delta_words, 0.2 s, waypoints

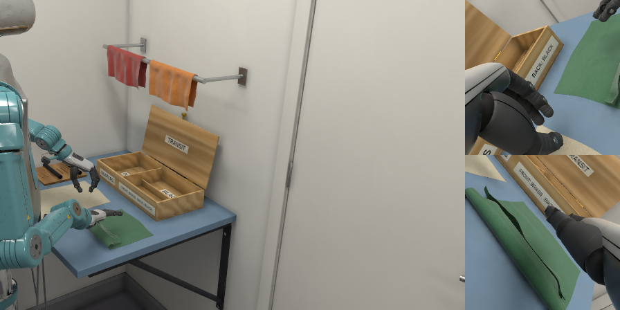R -356 853 1387, 10 96 25, 43 -27 86, 30, tips 55 103 75, 27 143 97, 4 154 102. L -457 793 1609, 10 100 1, -98 10 -17, 21, tips 15 -29 124, 21 -65 125, 4 -65 125. Base. Camera 1675, 3 36 93, 100 -9 0

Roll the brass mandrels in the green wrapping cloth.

R left 13 down 9 near 1 tipaway 3 ccw 3 tipright 1 close 1t500500500i500500500m500499501 L left 6 up 1 away 9 cw 5 tipright 1 close 1t500500500i500499500m500500500 B500500500
